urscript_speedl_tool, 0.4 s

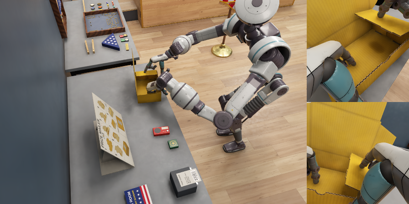R -26 1203 1448, -30 91 -30, -95 -29 7, 81, tips 21 -14 152, 22 120 155, 8 54 93. L -1 1270 1297, 24 94 25, 95 -18 -25, 81, tips 21 13 152, 22 -121 155, 9 -55 93. Base. Camera 1303, -1 72 69, 100 2 0

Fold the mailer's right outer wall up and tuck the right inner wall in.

speedl(in_tool([0.008, 0.000, 0.032, 0.38, -0.16, -0.09]), a=5) # right
rq_move(86) # right
set_thumb([0.000, 0.000, 0.000]) # right
set_index([0.003, 0.002, 0.000]) # right
set_middle([0.000, 0.000, 0.000]) # right
speedl(in_tool([-0.002, -0.002, 0.009, 0.00, 0.00, 0.00]), a=5) # left
rq_move(114) # left
set_thumb([0.000, 0.000, 0.000]) # left
set_index([0.000, 0.000, 0.000]) # left
set_middle([0.000, 0.000, 0.000]) # left
set_base([0.000, 0.000, 0.000])
